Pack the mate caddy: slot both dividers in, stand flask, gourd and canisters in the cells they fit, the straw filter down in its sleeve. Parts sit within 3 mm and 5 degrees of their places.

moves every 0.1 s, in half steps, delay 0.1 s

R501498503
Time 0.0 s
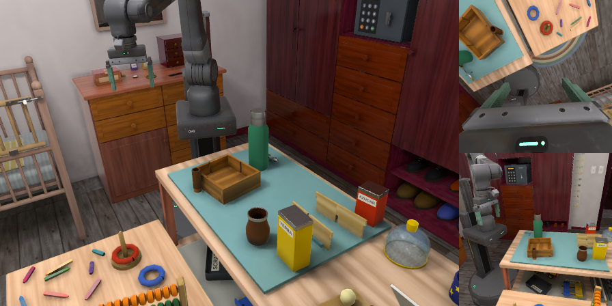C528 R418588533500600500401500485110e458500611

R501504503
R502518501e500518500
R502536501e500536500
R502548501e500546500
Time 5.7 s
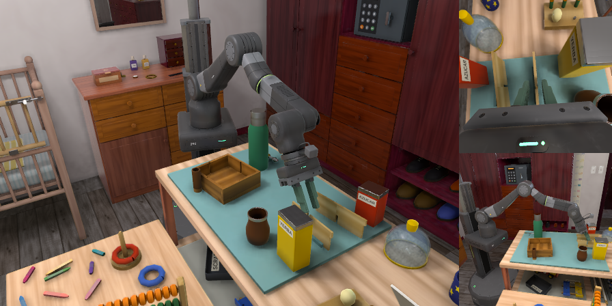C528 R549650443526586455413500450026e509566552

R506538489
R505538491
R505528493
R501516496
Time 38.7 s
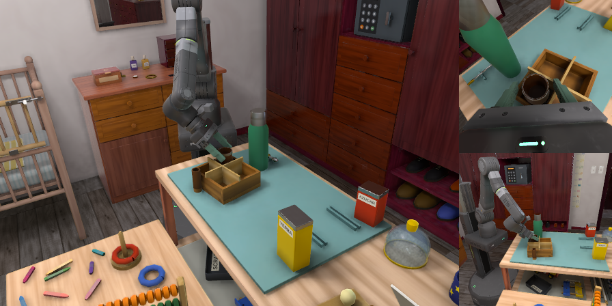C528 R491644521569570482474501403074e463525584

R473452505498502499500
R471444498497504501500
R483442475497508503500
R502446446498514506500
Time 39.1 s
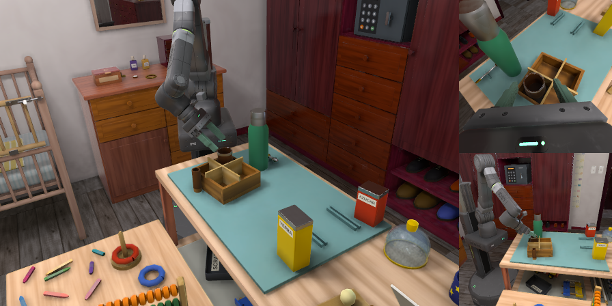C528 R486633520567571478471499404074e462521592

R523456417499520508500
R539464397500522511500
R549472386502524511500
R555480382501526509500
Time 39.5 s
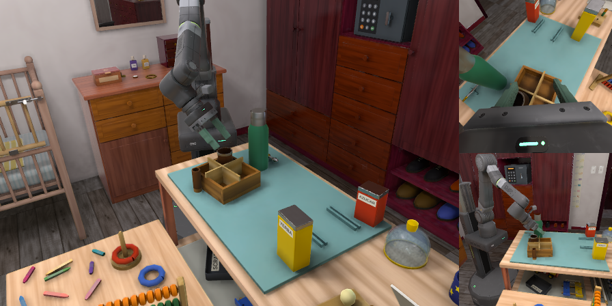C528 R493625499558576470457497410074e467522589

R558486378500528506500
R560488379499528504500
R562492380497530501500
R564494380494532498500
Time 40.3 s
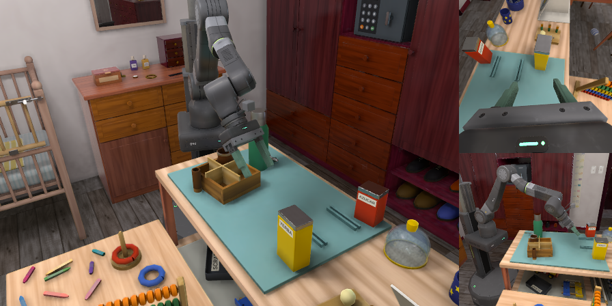C528 R519622446540573445422496437074e486541564

R561508394488526485500
R552512408488522485500
R537514431491516490500
R526514452494512494500
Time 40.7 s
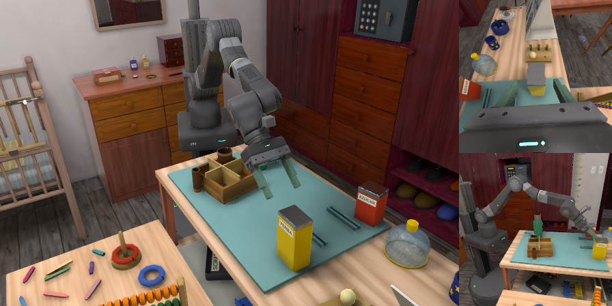C528 R530625426537566434413499451074e494556552

R514512473
R506508489
hold
R499500502
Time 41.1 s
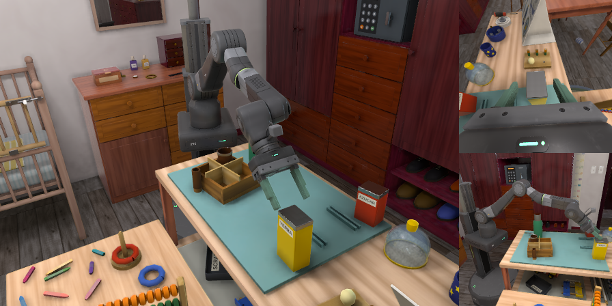C528 R532627422536565433412500453074e496561550

hold
hold
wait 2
R497498503
hold
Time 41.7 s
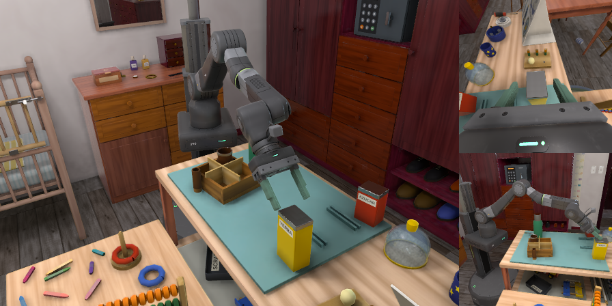C528 R532627422536565433412500453074e496561550

R497498503
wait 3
R500500500
R501504498
R502514494
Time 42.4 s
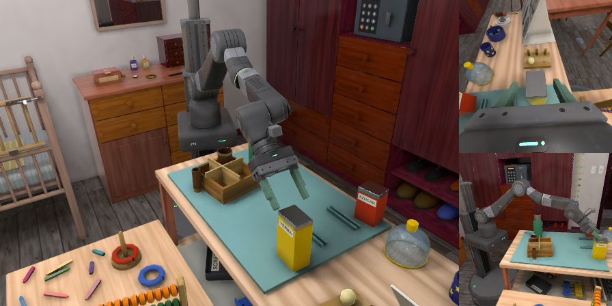C528 R532627422536564432412500453074e496561550

R506526489498502499500
R508538484
R510542482
R508540484
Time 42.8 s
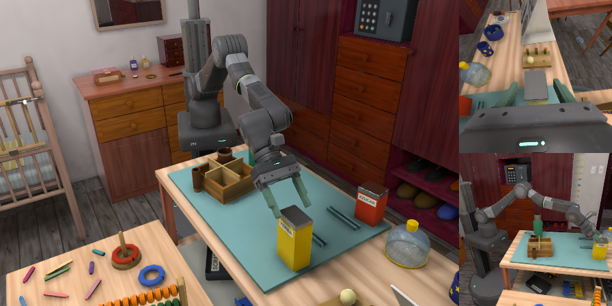C528 R533634419535564432411500454074e498568546

R507530487
R503516492
R501506498
R500500500
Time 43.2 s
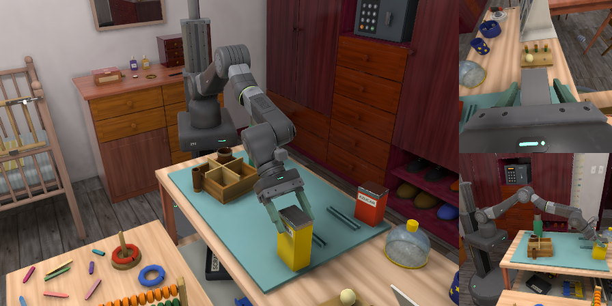C528 R535640417535564432411500454074e499572544

hold
hold
hold
R499496502500500500469
hold
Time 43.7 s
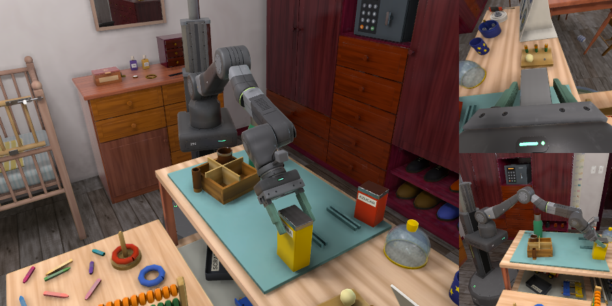C528 R535640416535564432411500454074e499573544

hold
hold
hold
hold
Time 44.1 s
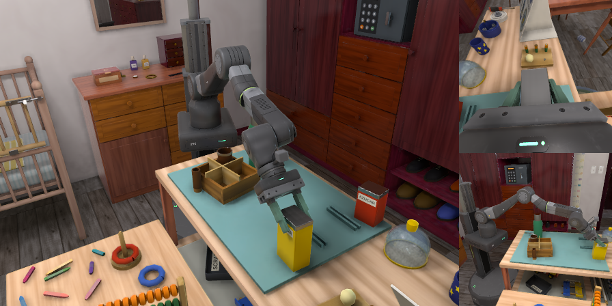C528 R535640416535564432411500454051e499573544

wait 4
R497496501
R497488503
R496470505
R495452509
R485436524501498498500
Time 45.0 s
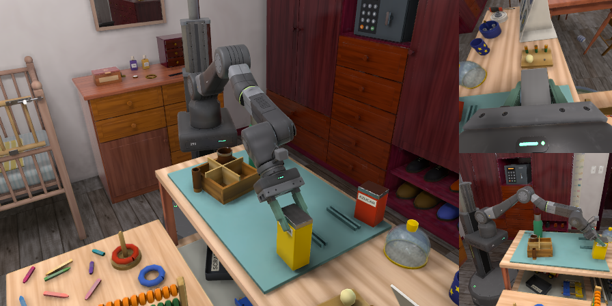C528 R535636417535564432411500454051e499570545

R474430544501496498500
R462432565498494499500
R455444578500492500500
R451456584501492498500
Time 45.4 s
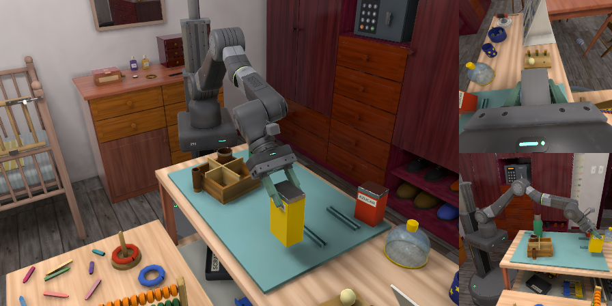C528 R529623427538563433413500451051e492552555

R448464588500492500500
R447472589502492501500
R447474589502492501500
R444480591500492500500
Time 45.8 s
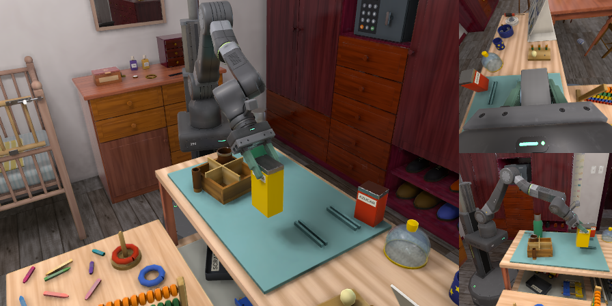C528 R518616446542564435416501446051e484536569

R444484591500492500500
R444486591500494500500
R444490591500494500500
R446494593500494500500
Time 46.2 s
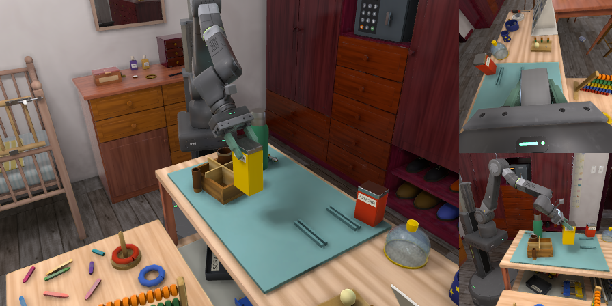C528 R507613465545563437419500442051e475525584

R444496591500494500500
R448500588500494500500
R452506581502494501500
R462512565
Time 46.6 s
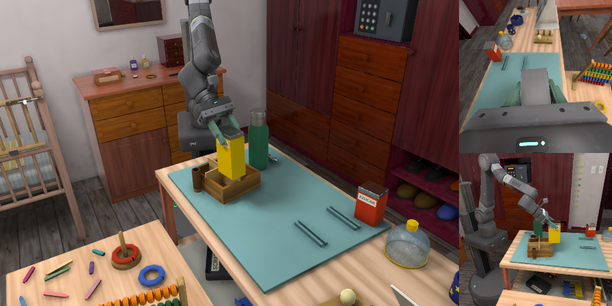C528 R495613484548563439421500439051e469519597

R473514546499498502500
R485512524499498502500
R494508511
hold
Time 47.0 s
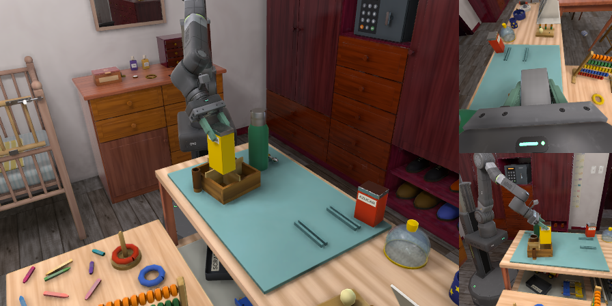C528 R490615492548564440422500437051e468518600

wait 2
R499498502
hold
R499500502
R499504502
R499512502
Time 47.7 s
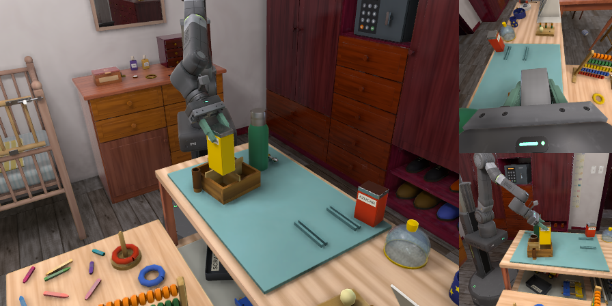C528 R490616492548564440422500437051e468518599

R501518503
R501522503499498497500
R499526502
R497534501500500500500
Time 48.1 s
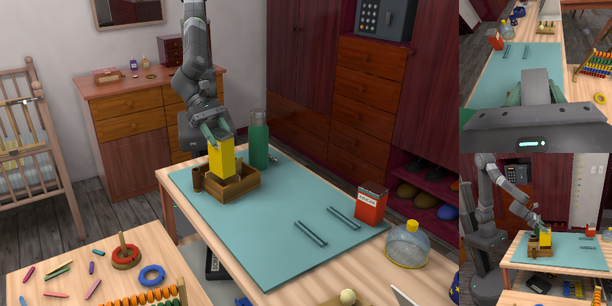C528 R491621492549563440423500437051e467519595

R499542502
R501546503
R499550504
R499542504
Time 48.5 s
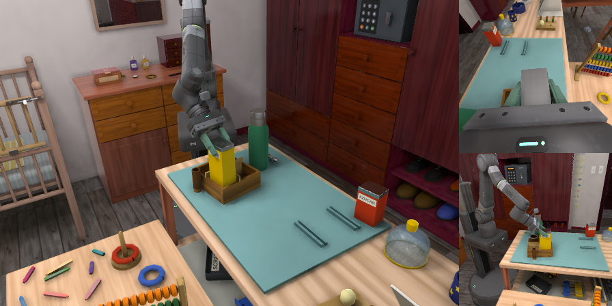C528 R491631492549563440422500437051e467522588

R501530503
R501516503
R499506502
hold
